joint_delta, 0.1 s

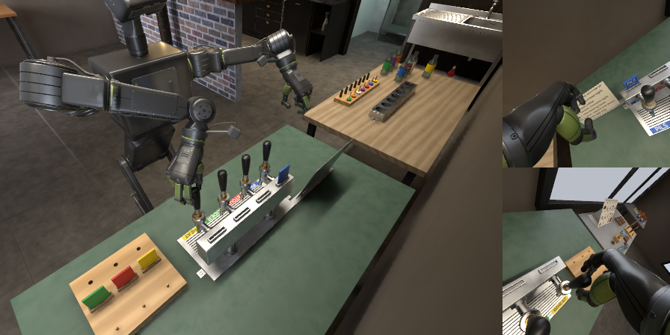R joints 123 19 -121 99 -87 95 -45, 492 -150 1068, 0 0 -100, 40 -91 0, 35, tips 15 22 124, 25 72 126, 6 71 125, -10 40 61, -21 40 56. L joints 98 64 -72 112 75 -87 48, 485 286 1139, 0 -1 -100, -100 -3 0, 17, tips 17 -24 106, 17 -70 108, 6 -43 74, -10 -40 66, -21 -40 59. Torso joints 438. Base. Camera 903 -372 1590, -49 54 -69, 71 70 3

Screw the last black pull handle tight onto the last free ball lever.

R517587509612380388308501t500500500i499500500m501501500r500500503l500500503 L499500499498499501498501t500501500i499500499m500500500r500500500l500500500 B500500500
